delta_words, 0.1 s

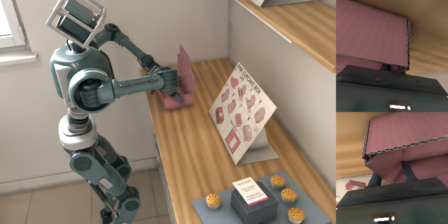R 0 935 1542, 55 82 14, -26 0 97, 50. L -53 960 1748, 55 82 14, -25 0 97, 9. Base. Camera 984, -4 55 83, 100 7 0

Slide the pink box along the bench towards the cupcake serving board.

R right 1 tipaway 0 close 1 L right 1 down 5 ccw 1 tipright 1 close 2 B500500500
